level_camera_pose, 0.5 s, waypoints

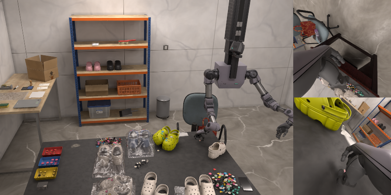R 558 1451 2333, 0 100 0, -79 0 61, 13, tips 15 27 108, 23 66 110, 5 44 74, -11 40 66, -27 38 60. L 1278 1287 2149, -54 39 -75, 36 -69 -62, 42, tips 15 -18 124, 23 -75 126, 5 -75 125, -11 -41 66, -27 -38 60. Base. Camera 1478, 1 39 92, 100 -1 0
R640863833500600500421500561013t500500500i500500500m500500500r500500500l500500500 L819822787446539425536431438042t500500500i500500500m500500500r500500500l500500500 B500500500

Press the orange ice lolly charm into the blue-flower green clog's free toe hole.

R645868841500600500420500560013t500501499r500499500 L819822787447539425536431438042t500500501l500500499 B500499500
